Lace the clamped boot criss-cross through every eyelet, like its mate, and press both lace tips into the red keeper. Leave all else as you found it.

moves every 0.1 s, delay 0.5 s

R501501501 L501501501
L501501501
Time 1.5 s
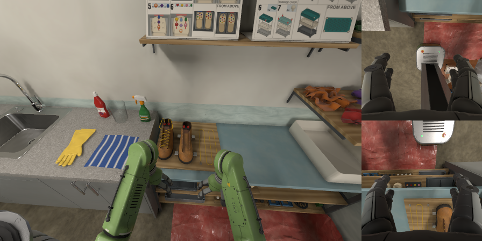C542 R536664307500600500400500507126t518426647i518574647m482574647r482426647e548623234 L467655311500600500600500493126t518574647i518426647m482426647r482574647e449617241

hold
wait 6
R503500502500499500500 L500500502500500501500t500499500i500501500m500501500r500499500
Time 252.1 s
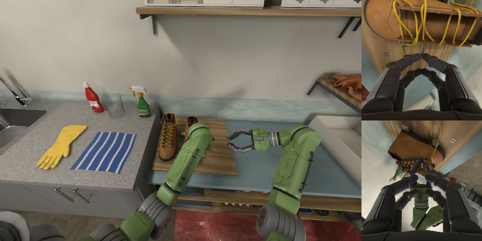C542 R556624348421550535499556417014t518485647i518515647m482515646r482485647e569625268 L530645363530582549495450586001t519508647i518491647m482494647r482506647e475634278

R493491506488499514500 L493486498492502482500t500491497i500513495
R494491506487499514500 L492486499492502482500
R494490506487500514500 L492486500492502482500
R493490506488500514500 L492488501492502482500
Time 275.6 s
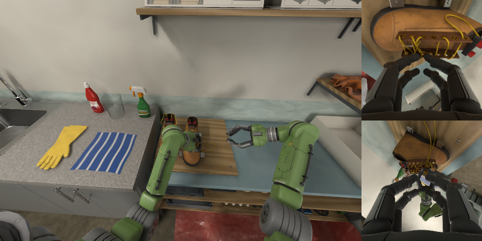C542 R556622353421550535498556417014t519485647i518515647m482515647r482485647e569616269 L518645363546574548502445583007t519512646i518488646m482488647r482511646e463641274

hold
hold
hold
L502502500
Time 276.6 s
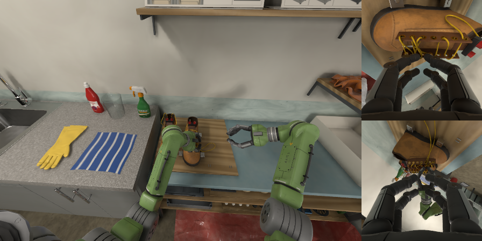C542 R556622353421550535498555417014t519485647i518515647m482515647r482485647e569616269 L518646363546574548502445583007t519512646i518488646m482488647r482511646e464641274

L502501500
hold
hold
Lt500498500i500502500m500503500r500498500
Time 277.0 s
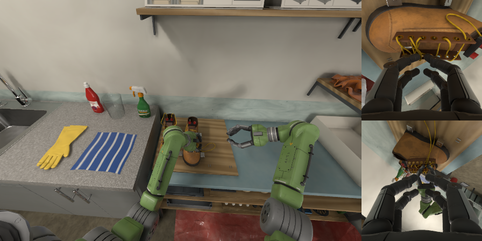C542 R556622353421550535498555417014t519485647i518515647m482515647r482485647e569616269 L519647364546574549502444583007t519512646i518488646m482488647r482511646e464642274

Lt500496500i500504500m500505500r500495500
Li500504500m500505500
Lt500496500i500504500m500505500r500495500
Lt500496500i500505500m500505500r500495500
Lt500496500i500505500m500506500r500495500
Lt500495500i500506500m500507499r500494499
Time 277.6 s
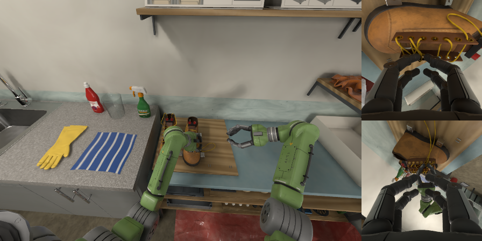C542 R556622353421550535498555417014t519485647i518515647m482515647r482485647e569616269 L520648365546574549502444583004t519510646i518490646m482490647r482510647e464642274

Lt500494500i500507499r500493499
Lt500497499i500505498r500495498
L500497499500500499500t500492496i500511495m500512495r500488495
L499493498
L498492500t500493497i500510496m500511495
L498493502
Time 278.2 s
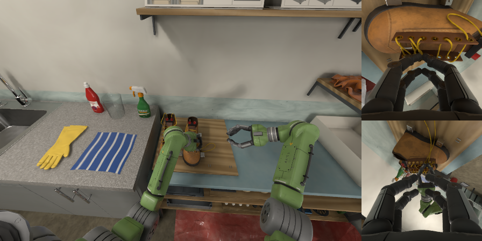C542 R556622353421550535498555417014t519485647i518515647m482515647r482485647e569616269 L520648365546574549502444583000t519506648i518493648m482494649r482507648e464642274

L499493504
L500494504
L500496502m500511495
Li500510496
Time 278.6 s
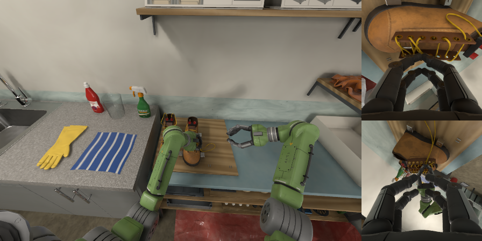C542 R556622353421550535498555417014t519485647i518515647m482515647r482485647e569616269 L519646364547573549501444583000t519505647i518494648m482495649r482506648e464641275

hold
Li500511495m500512495r500488495
Lt500493497
hold
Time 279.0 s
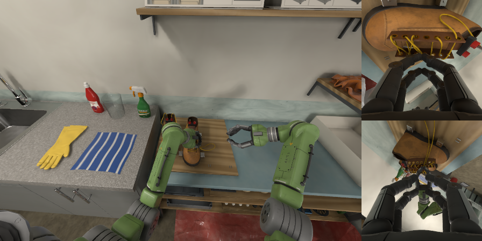C542 R556622353421550535498555417014t519485647i518515647m482515647r482485647e569616269 L518643366547573549501444583000t519505648i518494648m482495649r482506648e464640277

Lt500492497
Lm500513494
Li500512495r500487494
hold
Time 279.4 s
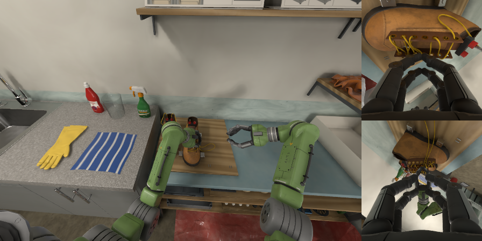C542 R556622353421550535498555417014t519485647i518515647m482515647r482485647e569616269 L518643366547573549501444583000t519505648i518494648m482495649r482506648e464640277

R501500499499501501500 Lt500491496i500514494m500515494r500485494
R501499498495505503500 Lt500490495i500515493m500516492r500484493
R501498497490509505500 L501500500
R501496496487510507500 L501497502i500516493m500517492r500483492
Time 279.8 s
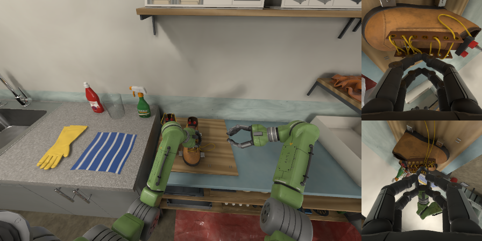C542 R556622353421550535498555417014t519485647i518515647m482515647r482485647e569616269 L518643366547573549501444583000t519505648i518494648m482495649r482506648e464640277

R500496496487511508500 L501495504
R500496497487511507500 L501494505t500489495i500516492
R501497497486511507500 L500493505
R501496497486511507500 L500492505i500517492m500518491r500482491
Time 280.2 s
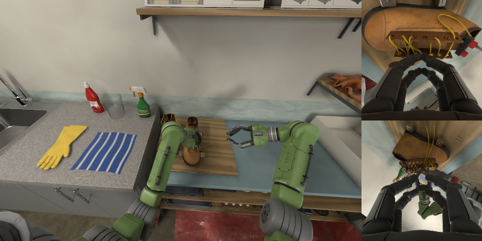C542 R556621352422550537490549413014t519485647i518515647m482515647r482485647e568616267 L518643366547573549501444583000t519505648i518494648m482495649r482506649e464640277

R500497496487511508500 L500492504
R500496496487511508500 L500489500
R501496496487511507500 L501486497i500517491
R501496497487511507500 L501483494t500488494r500481491
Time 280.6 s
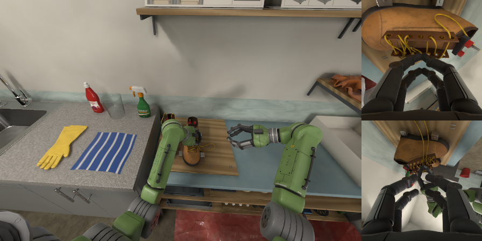C542 R556620352422549540473531409014t519485647i518515647m482515647r482485647e567615265 L518641368547573549501444583000t519505648i518494648m482495649r482506649e465638280

R501497497487511507500 L501483492i500518491m500519490
R500497497486511507500e496501496 L503482491499500499500
R500496496486511507500 L505481492497500498500
R500497496487511508500e497504497 L509477492492501494500e500495506
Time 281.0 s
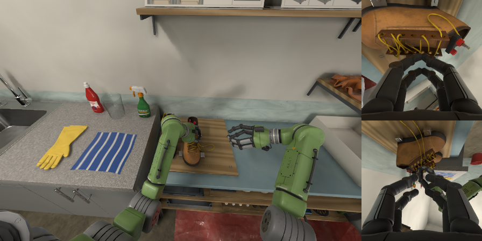C542 R556618350424548543456509411014t519485647i518515647m482515647r482485647e566614262 L518636370547573549501444583000t519505648i518494648m482495649r482506648e466636282

R501496497487511508500e497504497 L514474492488501490500e499494509
R501496497487511507500e497504499 L516472493485501488500e499492511
R501496497487511507500 L517471493484501488500
R500497497486511507500e497501498 L516471493484502488500e499487513
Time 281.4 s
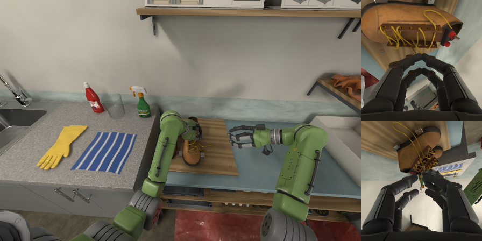C542 R556617350426550546442486420014t519485647i518515647m482515647r482485647e564614261 L518629367548573548501445583000t519505648i518494648m482495649r482506648e467634284

R500496497486511508500 L516472492485502488500
R500496496487511507500e498504501 L515475493486501489500
R501496496487511507500e498505501 L513478494488501490500
R501497497487511507500e498501500 L509488496493501494500
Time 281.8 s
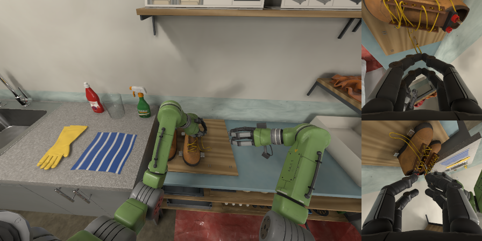C542 R555615349428551548432465436014t519485647i518515647m482515647r482485647e564616259 L524618363559572536494460592000t519505648i518494648m482495649r482506649e469626292

R500496497487511508500 L504495498
R500497497487511508500e498501501
R500497497487511508500
R500499498486511508500e499502502 Le495499496
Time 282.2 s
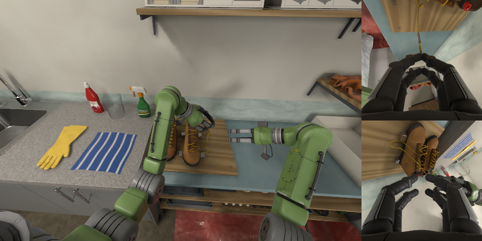C542 R555612348431553550428446457014t519485647i518515647m482515647r482485647e563616259 L531605360571567519490482598000t519505647i518494648m482495649r482506649e469619298

R499499498486510508500
R499500498487510508500
R499500498487511508500e497501500 Le497500500
R498501499487511509500
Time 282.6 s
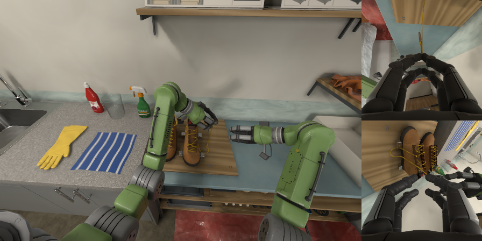C542 R555611347433555550429432481014t519485647i518515647m482515647r482485647e563615259 L532603359574565516491486599000t519505647i518494648m482495649r482506649e469618299

R498501500489510508500
R499501499493506505500
hold
hold
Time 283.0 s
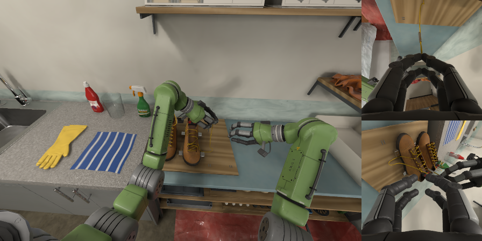C542 R554610347434557550437422506014t519485647i518515647m482515647r482485647e562615259 L532603359574565516491486599000t519505647i518494648m482495649r482506649e469617298

hold
hold
hold
hold
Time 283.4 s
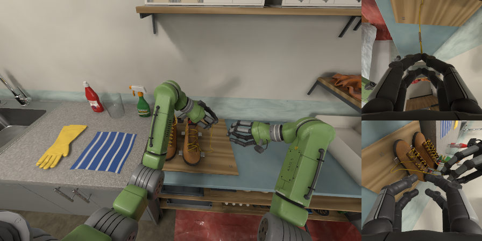C542 R553610347435558549447419524014t519485647i518515647m482515647r482485647e562614259 L532603359574565516491486599000t519505647i518494648m482495649r482506649e469617298

R500501500495505504500
R498503500490510508500e498505501 Le497500500
R497504500488511509500
R497504500487511510500
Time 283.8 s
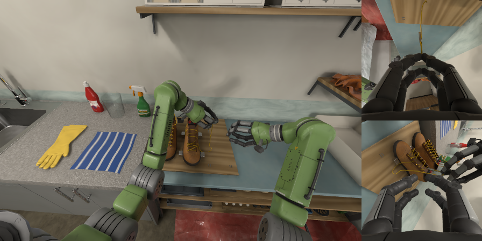C542 R553610347435558549446419524014t519485647i518515647m482515647r482485647e562614259 L532603359574565516491486599000t519505647i518494648m482495649r482506649e469617298

R497503500487511510500e497501500 Le497499500
R497504500488511509500
R497504500488510509500
R497504500488510510500
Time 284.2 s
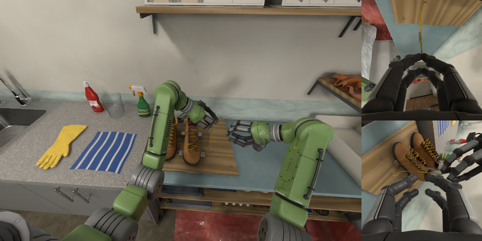C542 R552610347435558550455418536014t519485647i518515647m482515647r482485647e561615259 L532602359574565516491486599000t519505647i518494648m482495649r482506649e469616298

R497503501488511510500
R497504501488511509500
R497504500488511509500
R497503500488511509500
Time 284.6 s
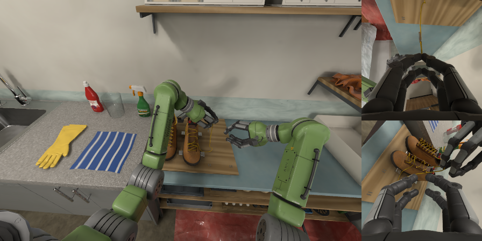C542 R550612348435558550474422557014t519485647i518515647m482515647r482485647e560615258 L532602359574565516491486599000t519505647i518494648m482495649r482506649e469616298

R497503500487511509500
R496504500487511510500
R497504500488511510500
R497504500488511509500
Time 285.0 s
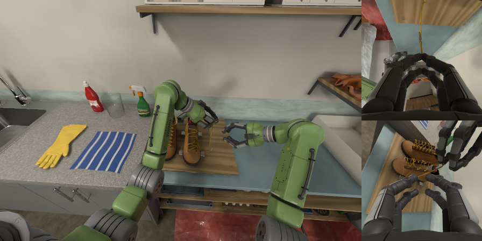C542 R549613348435558550495432573014t519485647i518515647m482515647r482485647e559614257 L532602359574565516491486599000t519505647i518494648m482495649r482506649e469616298

R497504500488511509500
R497504501488511509500
R497503501488511509500
R497503500488511510500
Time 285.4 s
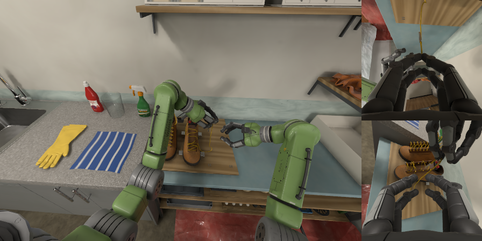C542 R546615349435558549517448584014t519485647i518515647m482515647r482485647e558613256 L532602359574565516491486599000t519505647i518494648m482495649r482506649e469616298

R497504500488511510500
R497503500488511509500
R497504500488510509500
R497504500489510509500
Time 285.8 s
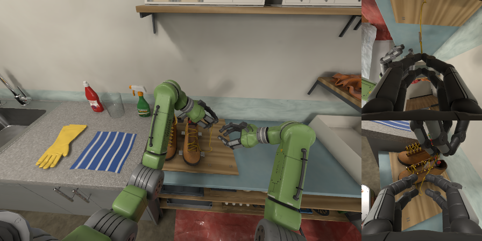C542 R545616350435558550537467587014t519485647i518515647m482515647r482485647e557612255 L532602359574565516491486599000t519505647i518494648m482495649r482506649e469616298

R499502500493506506500
hold
R501500499500500500500
hold
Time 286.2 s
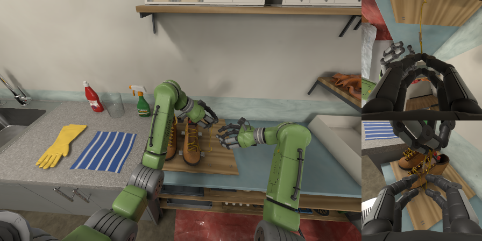C542 R543617350435558550554489583014t519485647i518515647m482515647r482485647e556612254 L532602359574565516491486599000t519505647i518494648m482495649r482506649e469616298

hold
hold
hold
hold
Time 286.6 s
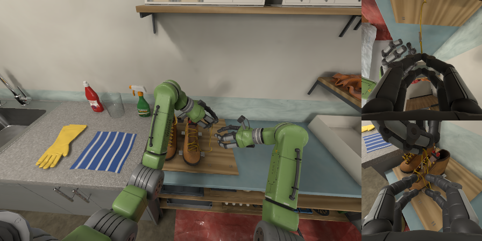C542 R542618350435557549560500580014t519485647i518515647m482515647r482485647e556612254 L532602359574565516491486599000t519505647i518494648m482495649r482506649e469616298

hold
hold
hold
R495502502500501501500t500502499i500496499m500496499r500503499e498508502 Le497500500
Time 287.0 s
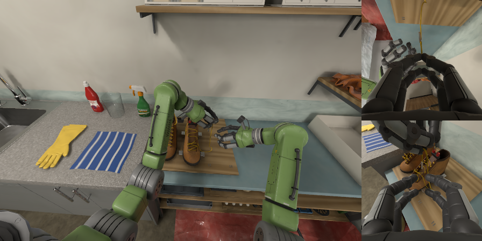C542 R542618350435557549560500580014t519485647i518515647m482515647r482485647e556612254 L532602359574565516491486599000t519505647i518494648m482495649r482506649e469616298

R490504505501501502500t500506498i500491497m500491497r500509497e497513504 Le497499500
R489503506t500502499i500497499m500497499r500503499
R490501506t500499501i500502501m500503501r500498501
R491501506
R493501505
R496500503
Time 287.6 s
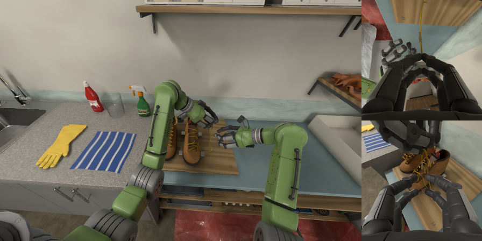C542 R540618351435557550561500579012t519486646i518514646m482513646r482486646e555614255 L532601359574565516491486599000t519505647i518494648m482495649r482506649e469615298

R500500500
hold
hold
hold
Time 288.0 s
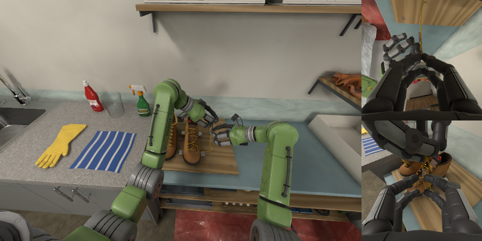C542 R535618355434556550561500579011t519486647i518513646m482514646r482487646e555614256 L532601359574565516491486599000t519505647i518494648m482495649r482506649e469615298

hold
hold
hold
hold
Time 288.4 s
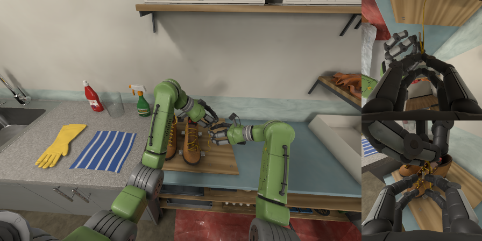C542 R535618355434556550561500579011t519486647i518514647m482514647r482486646e555614256 L532601359574565516491486599000t519505647i518494648m482495649r482506649e469615298

hold
hold
hold
hold
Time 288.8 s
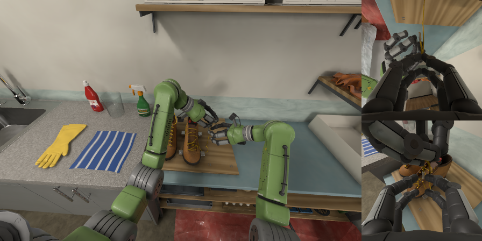C542 R535618355434556550561500579011t519486647i518514647m482514647r482486646e555614256 L532601359574565516491486599000t519505647i518494648m482495649r482506649e469615298

hold
hold
hold
hold
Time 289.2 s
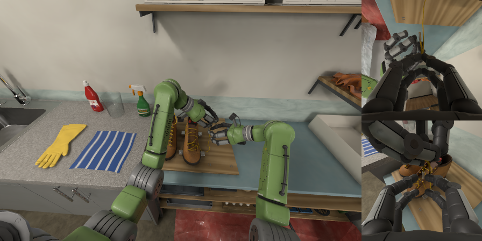C542 R535618355434556550561500579011t519486647i518514647m482514647r482486646e555614256 L532601359574565516491486599000t519505647i518494648m482495649r482506649e469615298

hold
hold
hold
hold
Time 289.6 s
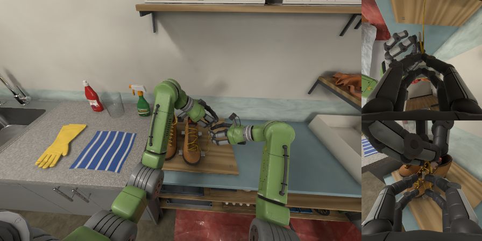C542 R535618355434556550561500579011t519486647i518514647m482514647r482486646e555614256 L532601359574565516491486599000t519505647i518494648m482495649r482506649e469615298

hold
R499500502
R497500504
R497500505
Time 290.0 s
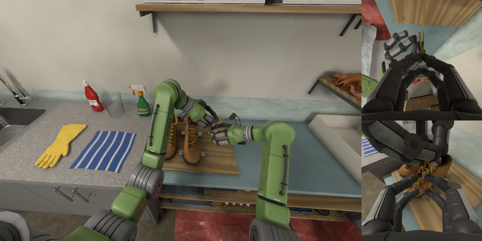C542 R535618355434556550561500579011t519486647i518514647m482514647r482486646e555614256 L532601359574565516491486599000t519505647i518494648m482495649r482506649e469615298

R497500505
R499500503
hold
hold
hold
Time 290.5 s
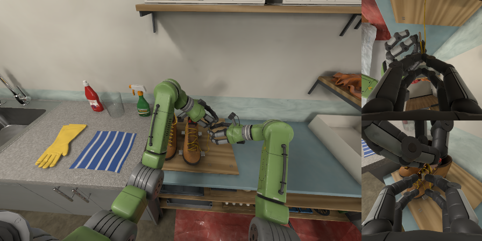C542 R534618356434556550561500579011t519486647i518514647m482514647r482486646e555614258 L532601359574565516491486599000t519505647i518494648m482495649r482506649e469615298

hold
hold
Rt500503500i500497500m500497500r500503500
Rt500505500i500495500m500495500r500505500
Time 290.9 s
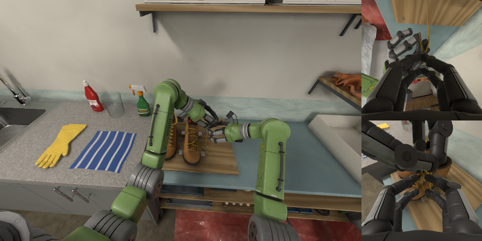C542 R533618358434556550561500579011t519486647i518514647m482514647r482486646e555614259 L532601359574565516491486599000t519505647i518494648m482495649r482506649e469615298

Rt500505500i500495500m500495500
Rt500505500i500495500m500495500r500505500
Rt500501500i500499500m500495500r500505500
Rm500495500r500505500
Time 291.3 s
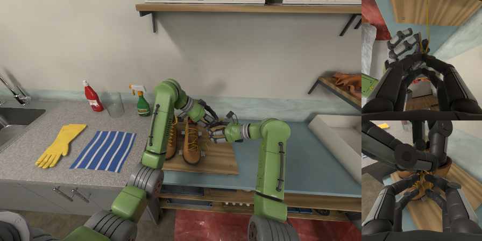C542 R533618358434556550561500579011t519486647i518514647m482514647r482486646e555614259 L532601359574565516491486599000t519505647i518494648m482495649r482506649e469615298

Rt500499499m500494500r500505500
Rm500494499r500506499
Rt500502499i500497498m500496498r500503498
Rt500506498i500492497m500492496r500508496
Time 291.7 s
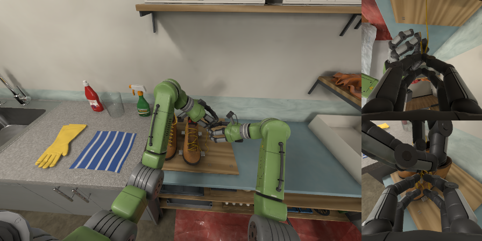C542 R533618358434556550561500579003t519491647i518510647m482508647r482492647e555614259 L532601359574565516491486599000t519505647i518494648m482495649r482506649e469615298

Rt500508498i500490496m500490495r500510495
Rm500490495
hold
Rr500510495
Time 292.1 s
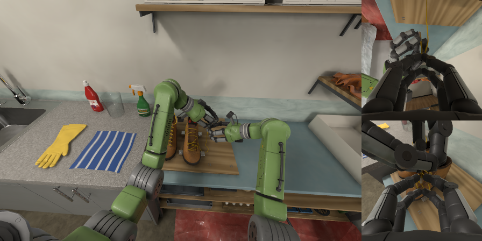C542 R533618358434556550561500579004t519490646i518510647m482506648r482494648e555614259 L532601359574565516491486599000t519505647i518494648m482495649r482506649e469615298

Rt500506497
hold
hold
hold
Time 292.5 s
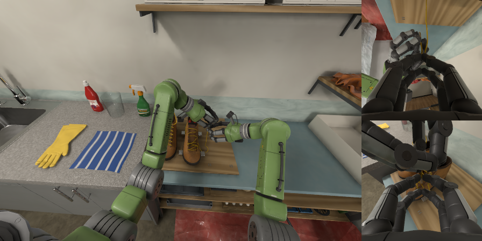C542 R533618358434556550561500579001t519492647i518509647m482505647r482494647e555614259 L532601359574565516491486599000t519505647i518494648m482495649r482506649e469615298

Lt499494496i500512494m500512493r500488493
Lt499503498i500500497m500499497r500500497
Lt500509499i500492498m500491498r500508498
Lt500510500i500489499m500491499r500509499
hold
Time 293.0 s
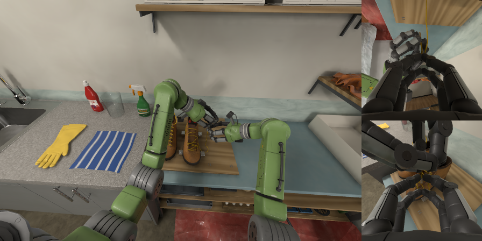C542 R533618358434556550561500579001t519492646i518509647m482506647r482494647e555614259 L532601359574565516491486599000t519505647i518494648m482495649r482506649e469615298

Lt500503500i500496500
Li500499500
Lm500499500
hold
hold
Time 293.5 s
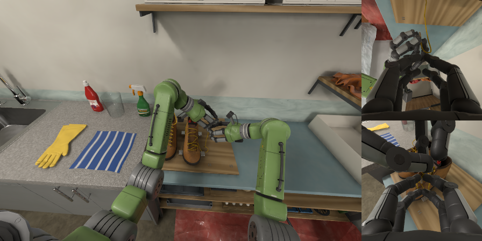C542 R533618358434556550561500579001t519492646i518509647m482506647r482494647e555614259 L532601359574565516491486599011t519514647i518487646m482488646r482512646e469615298

hold
hold
hold
hold
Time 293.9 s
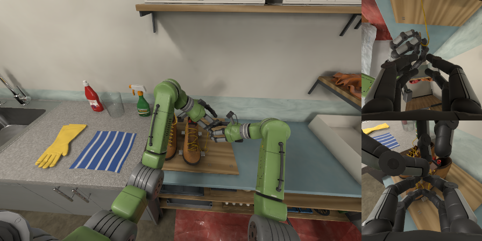C542 R533618358434556550561500579001t519492646i518509647m482506647r482494647e555614259 L532601359574565516491486599014t519515646i518485646m482485647r482515647e469615298

hold
hold
hold
hold
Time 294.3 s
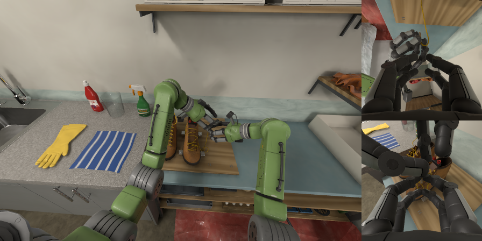C542 R533618358434556550561500579001t519492646i518509647m482506647r482494647e555614259 L532601359574565516491486599014t519515646i518485646m482485647r482515647e469615298

hold
hold
hold
R501499499505496496500 L493498501
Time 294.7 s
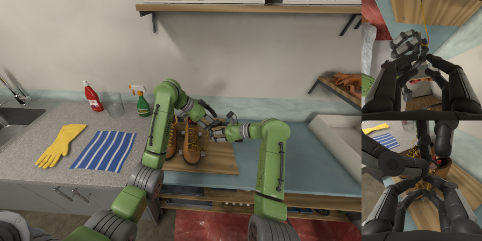C542 R533618358434556550561500579001t519492646i518509647m482506647r482494647e555614259 L532601359574565516491486599014t519515646i518485646m482485647r482515647e469615298

R501498500510491492500 L484495503
R501498501512489490500 L478494504
R501498501512489490500 L476494504501500500500
R502499500512489490500 L472499502503501499500
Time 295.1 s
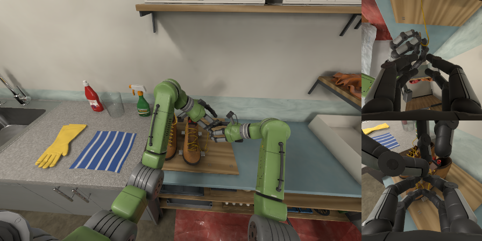C542 R533618358434556550561500579001t519492646i518509647m482506647r482494647e555614259 L532601359574565516491486599014t519515646i518485646m482485647r482515647e469615298

R502498500512489490500 L468505500505502499500
R501498500512489490500 L465513497507503498500
R501498501512489490500 L463517495509503498500
R501498501512489490500 L462519494510504498500
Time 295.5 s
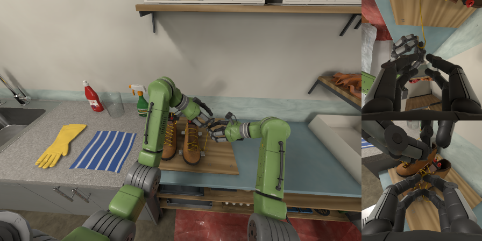C542 R533617358435557550550483585001t519492646i518509647m482506647r482494647e555615260 L524599361574565516490486599014t519515646i518485646m482485647r482515647e464613299

R502499500512489490500 L462520494510504498500
R502499500512489490500 L463520494510504498500
R502498500512489490500 L463520494509504498500
R501498500512490490500 L463519494509504497500
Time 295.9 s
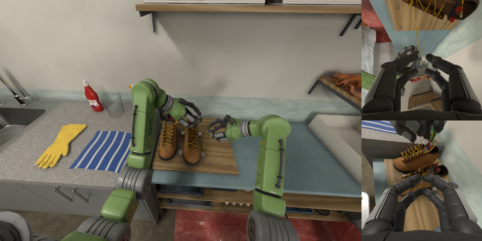C542 R533617359435558549531461587001t519492646i518509647m482506647r482494647e556615262 L510602361576562520493478597014t519515646i518485646m482485647r482515647e455620295

R501498501512490490500 L462519494510504497500
R501498501512489490500 L462520494510504498500
R501499500512489490500 L464519494509503498500
R502498500512489490500 L469516495508503498500
